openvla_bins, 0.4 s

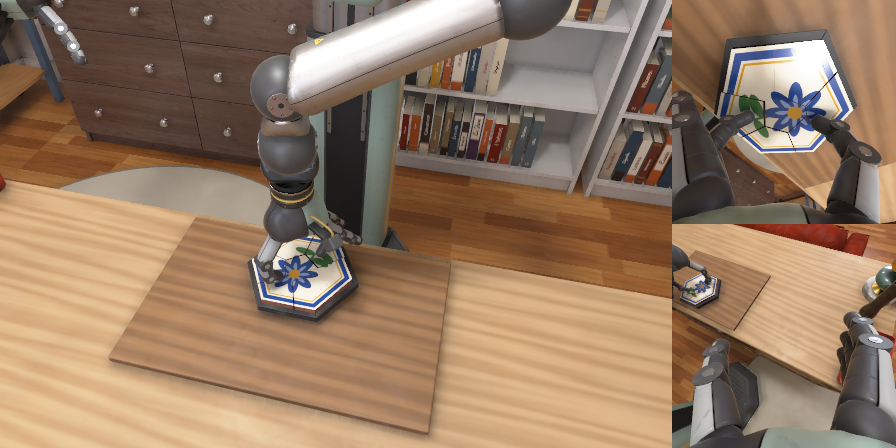R -486 -257 866, 20 98 -8, -97 18 -19, 126, tips 0 -75 145, 23 74 147, 0 74 147, -23 74 147. L -58 61 854, 1 69 72, -80 44 -41, 65, tips 0 41 140, 23 -98 133, 0 -42 143, -23 -99 133. Base. Camera 693, 0 -71 -70

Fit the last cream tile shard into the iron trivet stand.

128 128 128 128 128 128 255 128 128 128 128 128 128 128 128 128 128 128 128 131 100 105 117 123 133 195 128 135 128 128 126 126 128 119 128 128 126 125 128 128 128
